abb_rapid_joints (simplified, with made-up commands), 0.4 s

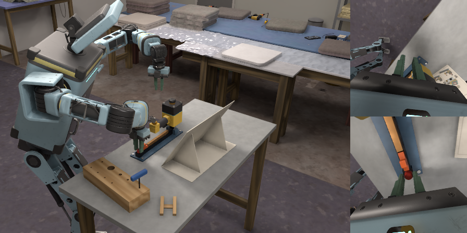R joints 110 23 -113 115 -101 70 -142, 372 -69 50, 0 -1 -100, 83 -55 0, 23. L joints 129 63 -107 120 97 -86 141, 419 303 208, 1 1 -100, 100 -8 0, 20. Torso joints 452. Base. Camera 674 -1519 1042, -8 87 -48, 99 10 2
T_ROB_R: MoveAbsJ [110.1,22.6,-112.9,115.1,-101.0,69.9,-141.9], v10, fine, tool0;
T_ROB_R: g_MoveTo 23.2;
T_ROB_L: MoveAbsJ [129.3,63.2,-106.6,119.9,96.5,-85.9,140.6], v10, fine, tool0;
T_ROB_L: g_MoveTo 19.9;
Set_torso [451.7];
Set_base [0.0,0.0,0.0];

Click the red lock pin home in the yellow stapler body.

T_ROB_R: MoveAbsJ [110.4,22.8,-112.7,115.4,-100.8,70.2,-141.9], v10, fine, tool0;
T_ROB_R: g_MoveTo 14.6;
T_ROB_L: MoveAbsJ [129.3,63.3,-106.6,119.9,96.5,-85.9,140.6], v10, fine, tool0;
Set_base [-0.2,0.1,0.0];
